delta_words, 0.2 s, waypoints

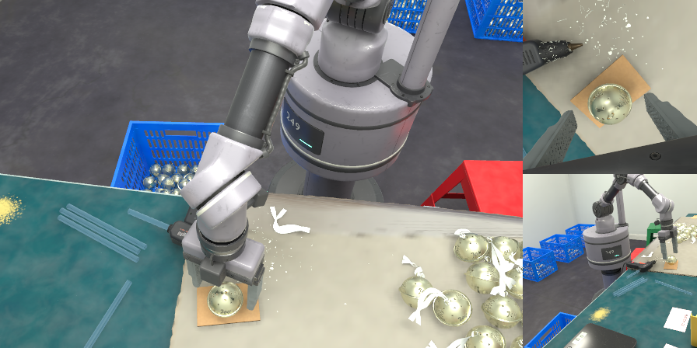R -62 676 248, -5 99 -10, 92 1 -39, 88. Camera 744, 0 81 58, 100 0 0

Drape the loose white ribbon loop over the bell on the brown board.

R right 13 up 34 away 24 tipnear 2 ccw 2
